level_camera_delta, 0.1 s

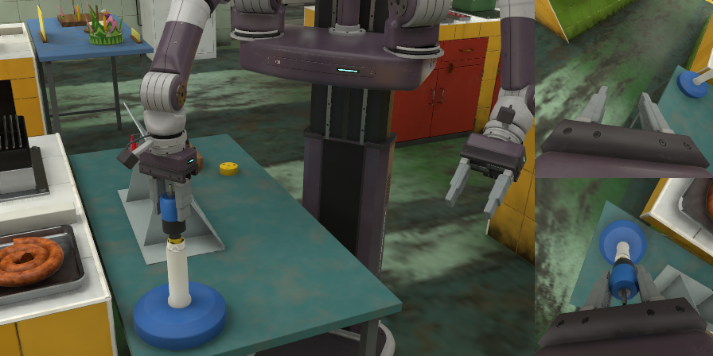R -171 514 972, 1 100 1, -88 0 47, 43. L 347 458 897, -49 65 -59, -77 -1 63, 56. Base. Camera 766, 0 42 91, 100 -1 0

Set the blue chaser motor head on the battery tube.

R502503499500500500491 L500500500 B500500500
